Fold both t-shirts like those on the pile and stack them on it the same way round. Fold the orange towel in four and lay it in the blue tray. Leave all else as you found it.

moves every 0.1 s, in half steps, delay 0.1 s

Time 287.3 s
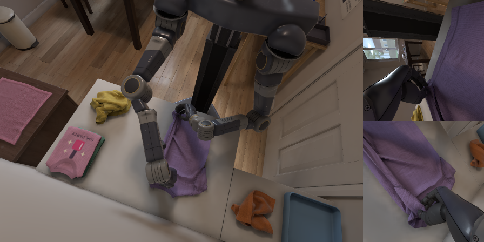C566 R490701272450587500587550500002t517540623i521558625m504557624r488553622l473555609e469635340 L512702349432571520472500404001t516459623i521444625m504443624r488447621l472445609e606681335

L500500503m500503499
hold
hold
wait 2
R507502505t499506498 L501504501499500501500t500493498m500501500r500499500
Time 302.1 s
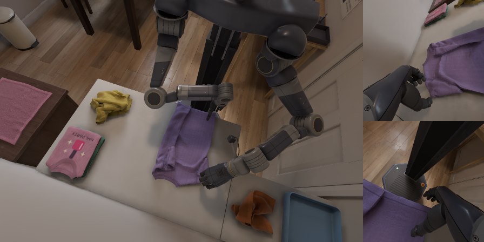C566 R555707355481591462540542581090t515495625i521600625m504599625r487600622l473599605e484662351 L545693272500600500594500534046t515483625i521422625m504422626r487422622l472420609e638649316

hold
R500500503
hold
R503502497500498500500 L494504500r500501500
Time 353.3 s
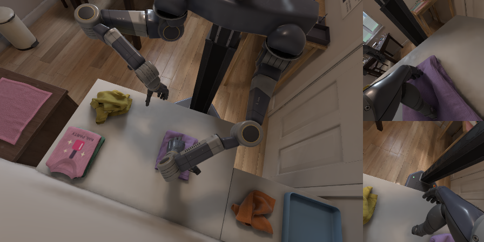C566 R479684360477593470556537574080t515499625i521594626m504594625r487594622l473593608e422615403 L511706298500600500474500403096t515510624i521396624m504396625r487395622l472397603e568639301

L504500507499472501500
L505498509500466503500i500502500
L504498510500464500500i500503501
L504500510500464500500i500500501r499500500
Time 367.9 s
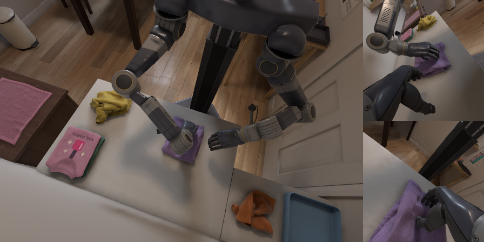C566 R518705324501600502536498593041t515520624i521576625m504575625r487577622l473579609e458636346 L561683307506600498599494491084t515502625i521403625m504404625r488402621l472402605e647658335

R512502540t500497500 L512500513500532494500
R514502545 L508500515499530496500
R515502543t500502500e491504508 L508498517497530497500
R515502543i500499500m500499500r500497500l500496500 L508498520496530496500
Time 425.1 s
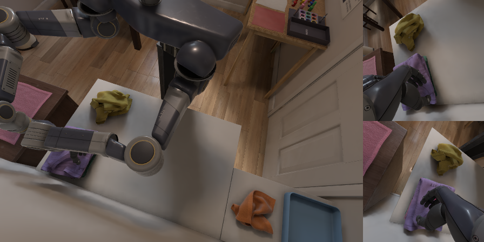C566 R372675304474585454550553569031t515524624i521570625m504570625r487571622l472573610e363605381 L413677289499588452510452413034t515478624i521429625m504429625r487429622l472427609e487613273

R507474572513522494500i500502500r500502500 L550480546518470499500r500498500e542500483
R507474572512522495500t500497500i500502500m500502500r500502500l500502500e495490521 L550480546518470499500t500503500i500497500m500497500r500497500l500497500e542504483
R508474571512522495500i500502500r500502500e494484546 L550480546520470498500i500498500e543506485
R507474572510522493500t500498500i500502500m500502500r500502500l500502499e496478549 L545482543519472497500m500499500e539506486
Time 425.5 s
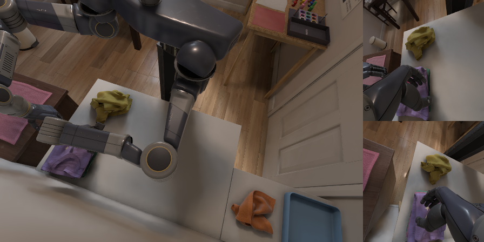C566 R373670321471590467563544563037t515521624i521573625m504573625r487573622l472575610e361600391 L424673300509594466530465411040t515481624i521426625m504426625r487425622l472424609e497613270

R505474571510522493500m500502500e496488549 L527490527510482499500
R506476565510522493500i500501500e495504548 L511496509
R502486541507514496500l500501500e497504527
R502496514
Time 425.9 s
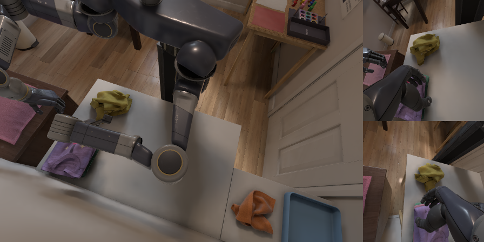C566 R373665334470593477574538556039t515520624i521574625m504574625r487575622l472576609e360599402 L428671303512595471537469412040t515481624i521426625m504425625r487425622l472423609e501613269

hold
L503500500
hold
hold
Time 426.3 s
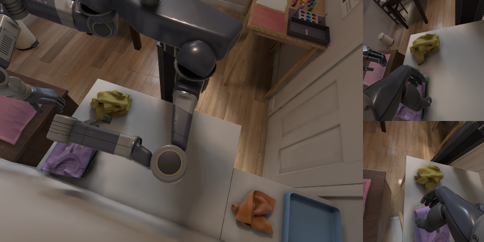C566 R373666334470593477574537556039t515520624i521574625m504575625r487575622l472577609e360599402 L428672303512595471537469412040t514481624i521426625m504425625r487425622l472423609e500613269

R501498501 L503500503
L503500503
hold
hold
R498494515502512496500t500499500i500501500r500501500l500501500e496516517 L494502535507510502500t501499500
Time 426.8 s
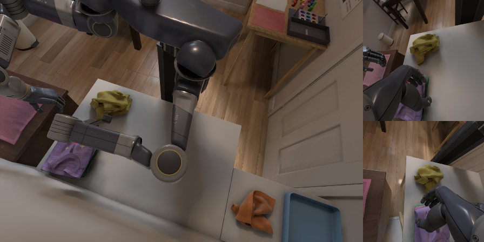C566 R373665334470593477574537556039t515520624i521574625m504575625r487575622l472577609e360599401 L428672303512595471537469412040t514481624i521426625m504425625r487425622l472423609e500613269

R490488531502526493500t500498500m500501500r500502500 L485506570511520503500i500501500r500501500l501501500
R487486536502532490500i500501500 L481510585511524503500t500499500m500501500
R488486538502532490500i500501500m500502500l500501500 L476514584511524503500e450524519
R490488536502532490500i500501500m500501500 L474518578514524503500e444524524
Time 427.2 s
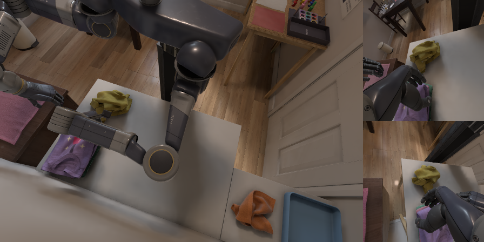C566 R371663340472595484585532542042t514518624i521575625m504575625r487576622l472578609e360601410 L424674318506597477524476406039t515480624i521427625m504426625r487426622l473424609e491618272

R489488535502530490500t501499500i500502500m500501500r500501500l500501500 L471522572514526503500e448530526
R489486535502530490500i500501500l500501500 L467528568515526502500e442538534
R489486535502532490500t500498500i500501500m500501500r500501500l500502500 L462534565517526501500e443540538
R490488536502532490500r500501500 L460540560517526501500e447544543
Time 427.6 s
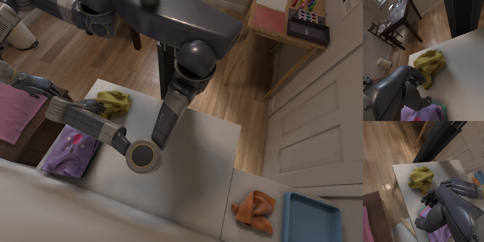C566 R368661348477597491595525521044t515517624i521577625m504577625r487577622l472579609e361601420 L416679334501599487506487401038t515480624i521427625m504426625r487426622l473424609e479625279

R489488535500532492500i500501500m500501500r500501500 L462542551517522501500e451540545
R490486534500530492500i500501500m500501500r500501500 L479526530510514502500
R491486535502530490500t500499500i500502500m500501500r500502500l500501500 L495508510
R491488535502532490500i500501500m500501500r500501500e514498536 L503498500501500501500
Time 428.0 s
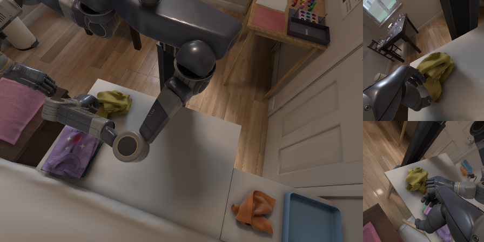C566 R365658356482598497598517498047t515516624i521578625m504578625r487578622l472580609e364602429 L409687343500600496492496400038t515480624i521427625m504426625r487426622l473424609e472630285

R490488534502532490500t500498500i500501500m500501500r500501500l500501500e515494535
R487486536502530490500m500501500r500501500
R489488535502528490500 L503500500
R495492521500518494500
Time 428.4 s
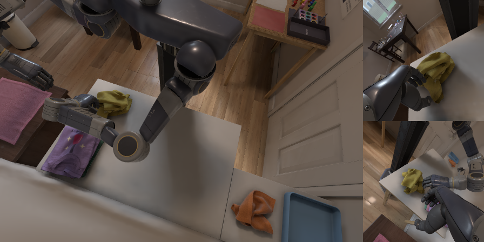C566 R362656364490599502596510475049t515514624i521579625m504579625r487580622l472581609e368601438 L409686343500600497492497400038t515480624i521427625m504426625r487426622l473424609e472631285

R501496507
hold
hold
hold
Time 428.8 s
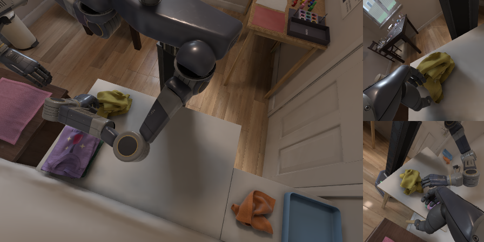C566 R362655366492600502595508470050t515514624i521579625m504579625r487580622l472581609e368601439 L409687343500600497492497400038t515480624i521427625m504426625r487426622l473424609e472631285

hold
L503484473497504500500t500498500i500501500r500502500l500502500
L503470443496508501500t501493499i500503499m500502499r500505500l500505500
L505470431494508503500t500496500i500504500m500505500
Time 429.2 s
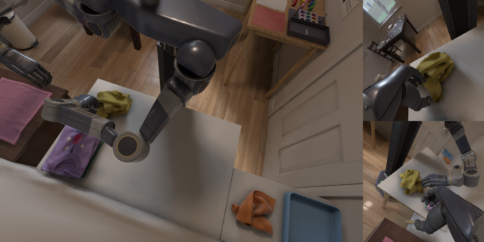C566 R362655366492600502595508470050t515514624i521579625m504579625r487580622l472581609e368601439 L409684339500600495490495401037t515479624i521427625m504427625r487427622l473425609e473629283

L506478429493510501500t500498500i500501500m500501500r500505500l500504500
L508488428493510501500t500494499i500504500m500502500l500503500e510478488
L509496430493508501500t500497500i500504500m500505500r500505500l500505500
L512512433m500504500r500505500l500505500
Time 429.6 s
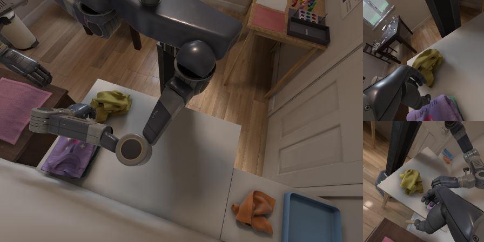C566 R362655366492600502595509470050t515514624i521579625m504579625r487580622l472581609e368601439 L410681323498600491483491402027t515473623i521432625m504430625r487433622l473431609e476625280

L513528440499502499500t500499501i500504500m500504500
L510536464t500498500i500504500m500504500
L506536486t500497500m500504500
L503532497t500496499m500501500r500503500l500503500
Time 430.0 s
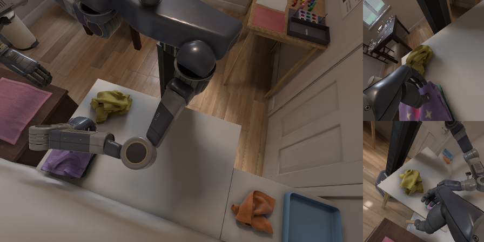C566 R362655366492600502595509470050t515514624i521579625m504579625r487580622l472581609e368601439 L412687312498599490482490402019t515471624i521437625m504436625r487437622l473435609e479629279

L503528497t500498500m500501500r500499500l500500499
L502524496t500497500i500502500r500504500l500504500e496506504
L502520493t500492498i500505499m500503499
L500514492t501488496i500507498m500504499r500504500l500504500
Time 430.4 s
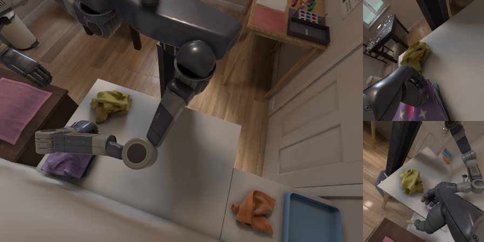C566 R362655366492600502595508470050t515514624i521579625m504579625r487580622l472581609e368601439 L412693311499599490482490402014t516467624i521439625m504438625r487440622l472438609e479631280

L502510490t501492498i500505499r500503500l500503500
L501506489t500499500i500501500m500501500
L501502486t499504502m500500501r500502500
L501490489r500502500l500502500
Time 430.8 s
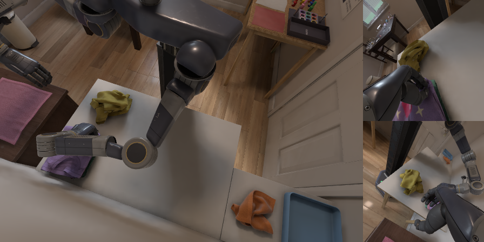C566 R362655366492600502595509470050t515514624i521579625m504579625r487580622l472581609e368601439 L412695309498599490482490402003t516460622i521443624m504441624r487443622l472442609e479631280

L500474494499500501500t499504502i500499501
L501452504r500502499
L502440517t500502500e496470496
L500452538503498500500t500503500i500498500m500499500r500498500l500498500e492474500
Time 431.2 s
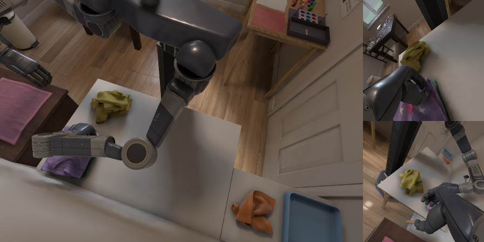C566 R362655365492600502595508470050t515514624i521579625m504579625r487580622l472581609e368601439 L411687309498599489482489402008t515464624i521442625m504441625r487445622l472443609e479627279

L500474559504496499500t500504500i500497500m500497500r500494500l500494500
L501488569504494499500t500509500i500491500m500491500r500491500l500491500
L500492571504494499500t500505500i500495500m500495500r500492500l500492500
L498496569506494500500t500509500i500491500m500492500r500490500l500490500
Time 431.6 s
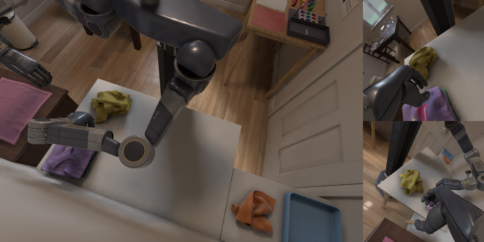C566 R362655366492600502595508470050t515514624i521579625m504579625r487580622l472581609e368601439 L411682322499600492485492401020t515470624i521436625m504435625r487438621l472436609e476627281

L500500568506492500500t500504500i500496500m500497500l500493500
L500516562506492500500t500506500i500494500m500495500r500493500l500493500e487512512
L499534555506494500500m500496500
L499548547506496500500t500504500i500497500r500497500l501497500
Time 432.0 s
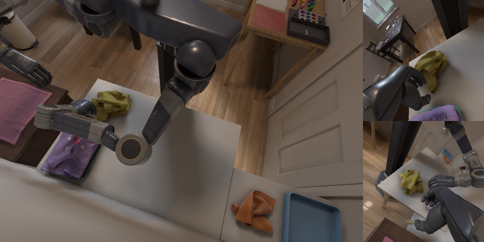C566 R362655366492600502595509470050t515514624i521579625m504579625r487580622l472581609e368601439 L410684336500600496490496401033t515477624i521429625m504429625r487428621l472426609e473630283

L500550538
L502532523503498500500l500499500
hold
hold
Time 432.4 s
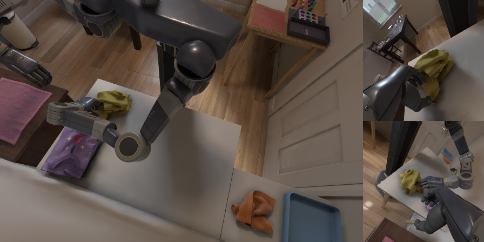C566 R362655366492600502595508470050t515514624i521579625m504579625r487580622l472581609e368601439 L409693343500600498492498400038t515480624i521427625m504427625r487426621l473424609e472635286

hold
hold
hold
L501500499
hold
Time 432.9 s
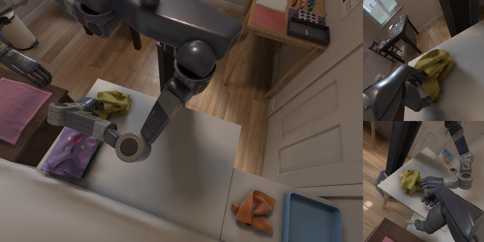C566 R362655366492600502595508470050t515514624i521579625m504579625r487580622l472581609e368601439 L409693343500600498492498400038t515480624i521427625m504427625r487426621l472424609e473635286

hold
hold
L504514502
L504530502
L504538502e498514507
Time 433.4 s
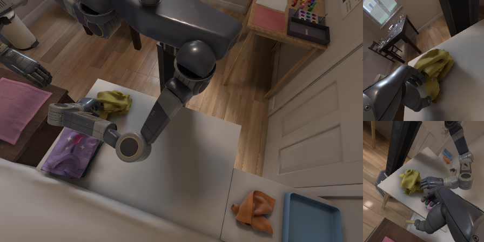C566 R362655366492600502595508470050t515514624i521579625m504579625r487580622l472581609e368601439 L409695343500600498492498400038t515480624i521427625m504427625r487426621l472424609e473637286

L501536501501500501500e498512507
L503536503503500500500
L504536502
L504532502
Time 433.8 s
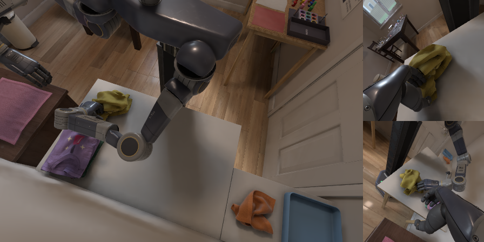C566 R362655366492600502595509470050t515514624i521579625m504579625r487580622l472581609e368601439 L409703343500600500492500400038t515480624i521427625m504427625r487426621l472424609e473640288

L503524500
L503514500t500500501
L503512497i500498501m500499501
hold
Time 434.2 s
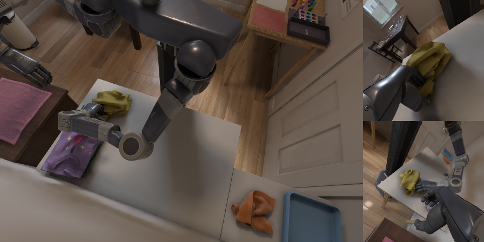C566 R362655366492600502595509470050t515514624i521579625m504579625r487580622l472581609e368601439 L409706344500600501492501400037t515480624i521429624m504428624r487426621l472424609e473642288

hold
Li500497501
Lt500498500i500499501m500500501r500502500l500502500
Lt501494499i500500501r500506500l500506500
Lt501490498i500503500m500502500
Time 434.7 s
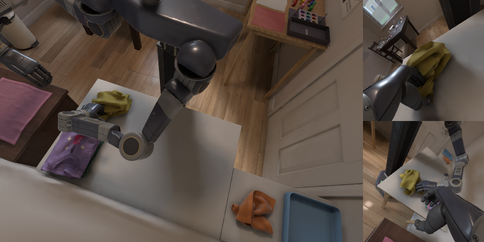C566 R362655366492600502595509470050t515514624i521579625m504579625r487580622l472581609e368601439 L409706344500600501492501400035t515479625i521429625m504428625r487428621l472425609e473642288

Lt501490498i500504500m500502500r500504500l500504500
Lt500493499m500502500r500502500l500502500
Lt500494499i500505500m500503500r500502500l500502500
Lt500494498i500506499m500503499r500502500l500503500
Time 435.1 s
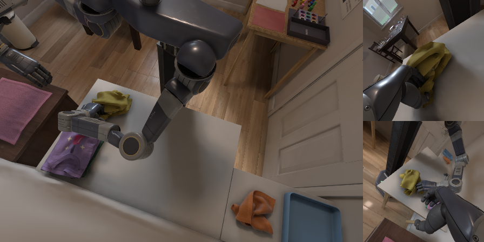C566 R362655366492600502595509470050t515514624i521579625m504579625r487580622l472581609e368601439 L409706344500600502492502400022t516468623i521431625m504430625r487433621l472431609e473642289

Lt500494498i500506499m500504499r500503500
Lt500495499i500506499l501502500
hold
Lt500497500i500505500m500502501r500501500l500502500
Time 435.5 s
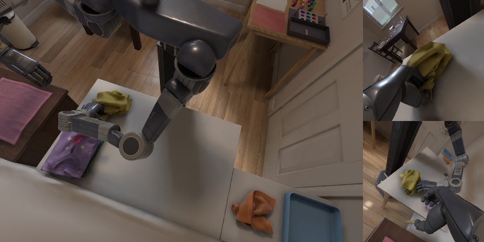C566 R362655366492600502595509470050t515514624i521579625m504579625r487580622l472581609e368601439 L409706344500600502492502400013t516462621i521435624m504434624r487436621l472434609e473642289

Lt500497499m500502500r500502500
Lt500497499i500505499m500502500r500502500l500502500
Lt500497499m500502500r500502500l500502500
Li499504499
Lr500501500
